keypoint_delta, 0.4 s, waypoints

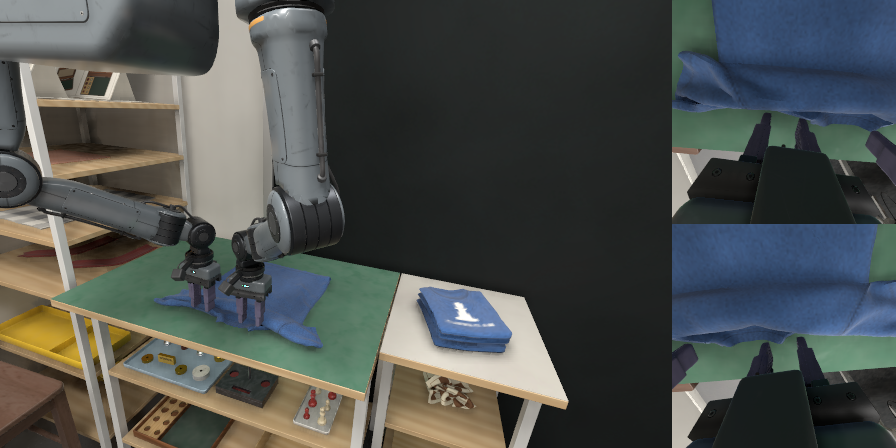R -186 528 735, 0 100 0, 98 0 -22, 36. L -330 529 790, 0 100 0, 92 0 -38, 36. Base. Camera 571, 2 33 94, 100 -7 0

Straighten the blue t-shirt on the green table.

R501520505500499501500499501 L504519503500500501500500501 B500500500
